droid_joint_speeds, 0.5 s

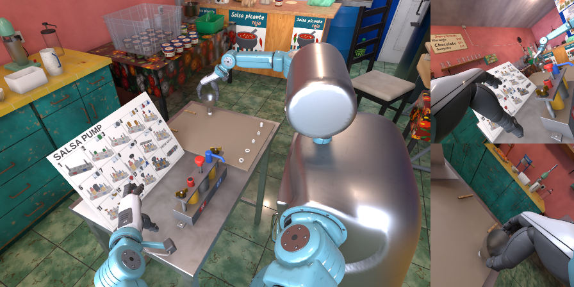R joints 124 68 -119 71 103 -48 -4, 607 -515 107, 0 0 -100, 100 6 0, 66, tips 16 6 124, 21 88 125, 3 88 125. L joints 63 78 -51 120 127 -28 -25, 488 193 176, 15 -62 -77, -64 53 -56, 96, tips 15 12 123, 21 -106 124, 4 -106 125. Torso joints 224. Base. Camera 153 509 730, 30 -71 -63, -93 -36 -3

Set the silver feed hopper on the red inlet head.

[0.43, 0.05, -0.04, 0.68, -0.34, -0.30, 0.66, 0.46, 0.000, 0.000, 0.000, 0.000, 0.000, 0.000, 0.000, 0.000, 0.000, 0.02, 0.00, -0.03, 0.00, 0.01, 0.00, -0.01, 0.00, 0.000, 0.000, 0.000, 0.000, 0.000, 0.000, 0.000, 0.000, 0.000, 0.000, 0.000, 0.000, 0.000]
